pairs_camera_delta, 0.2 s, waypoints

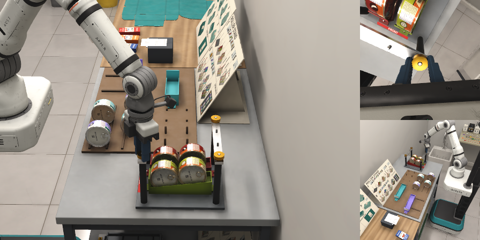R -104 93 1447, -1 84 54, 53 46 -71, 27. Base. Camera 1044, 1 -84 -54

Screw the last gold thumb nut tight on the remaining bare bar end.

position x=+0 y=+0 z=+0 rotation rx=-0.2 ry=+22.6 rz=+14.4 grip=-5 | base forward=+0 left=+0 turn_left=+0.0
